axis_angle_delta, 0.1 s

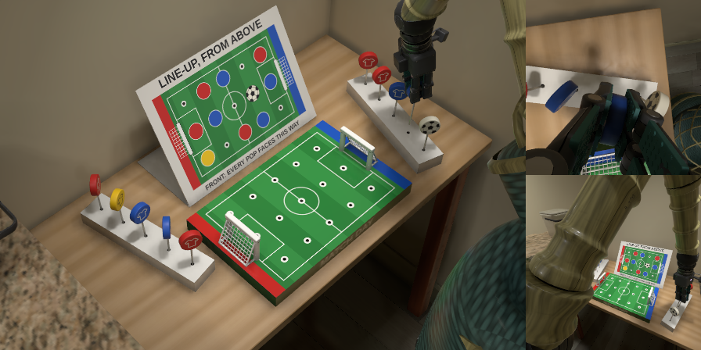R 549 -605 176, -11 -15 -98, -83 56 0, 14. Camera 10 686 1462, 39 -52 -76, -79 -61 0

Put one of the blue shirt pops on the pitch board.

position: 0.0 2.5 4.4; rotation: -0.07 0.10 0.99 4.0; gripper: 1.2
